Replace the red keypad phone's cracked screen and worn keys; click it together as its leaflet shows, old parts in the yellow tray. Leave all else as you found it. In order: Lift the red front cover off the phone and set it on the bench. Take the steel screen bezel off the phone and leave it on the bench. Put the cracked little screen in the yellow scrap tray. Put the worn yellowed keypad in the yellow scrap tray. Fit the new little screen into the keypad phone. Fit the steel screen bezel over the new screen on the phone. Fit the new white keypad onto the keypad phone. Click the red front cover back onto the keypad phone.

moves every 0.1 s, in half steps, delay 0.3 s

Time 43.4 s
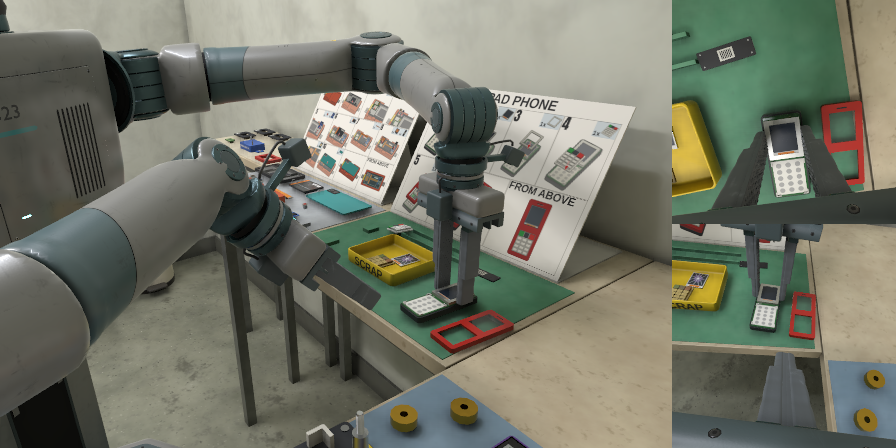C522 R508584396562571534548500412000e439537292 L540599425500600500549500413040e514521505

L496506501
L498508500
hold
hold
L498500500500500498510
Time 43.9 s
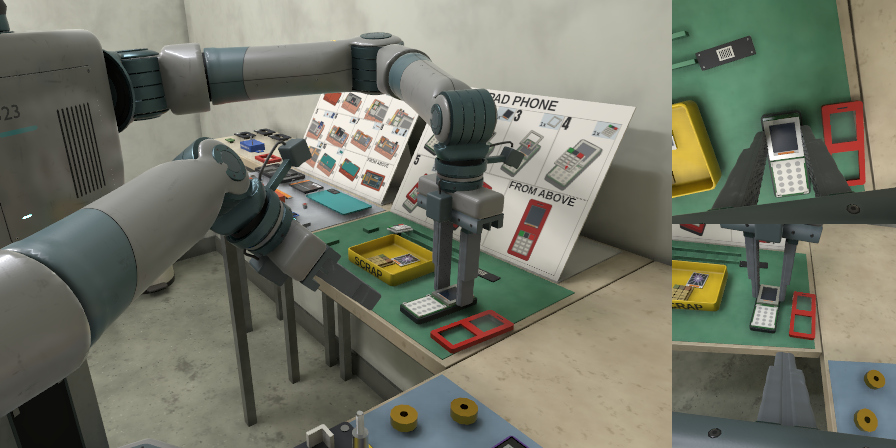C522 R508584396562571534548500413000e439537292 L539600425500600500549500413040e514521506

L498500500500500498509
hold
L498498500
L498496500
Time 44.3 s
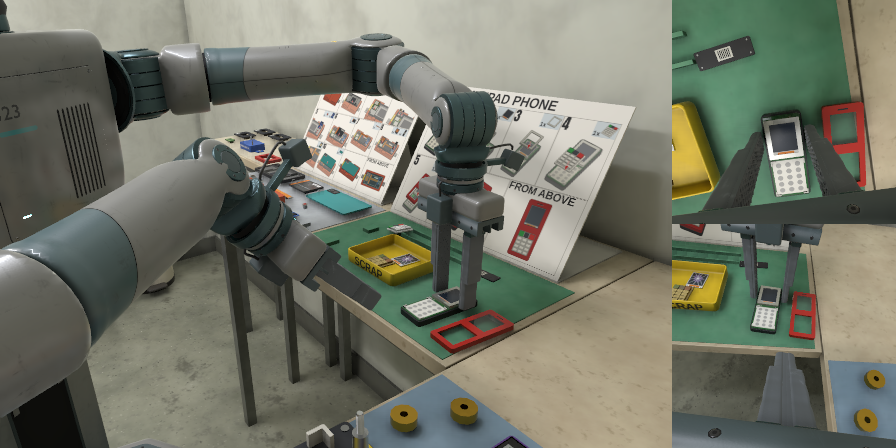C522 R508584396562571534548500413000e439537293 L540601425500600500549500413050e514522505

L498484500
L497472505498496500500
L491460528496480501500
L487456558494462503500
L479464592493446503500e471484601
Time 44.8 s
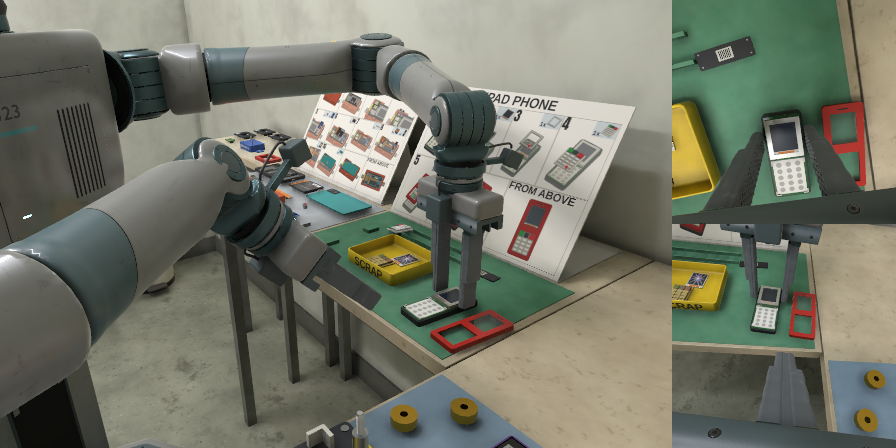C522 R508584396562571534548500413000e439537293 L540600425500600500549500413049e514522506

L476478617493436503496e460490620
L473490632491430504500e446498639
L473496634491428504500
L473498634491428504500
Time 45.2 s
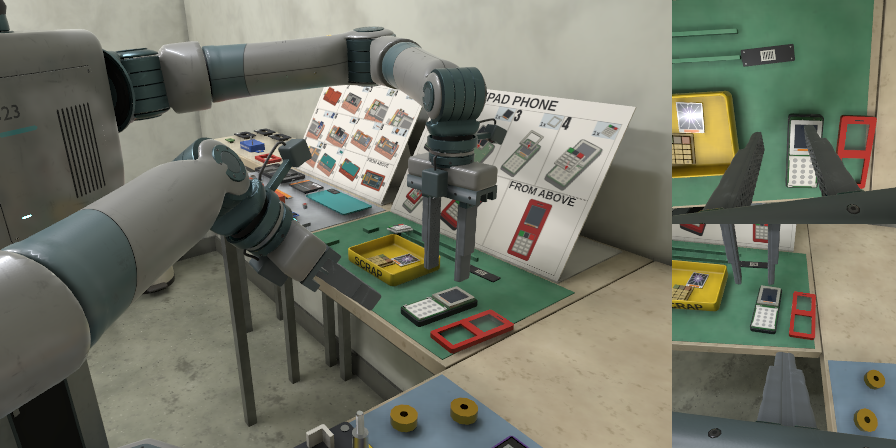C522 R508584396562571534548500413000e439537292 L537593435500600497567498426049e512519515

L473498634491428506500
L473498634491430506500
L473498634491430506500
L473498634493430503500
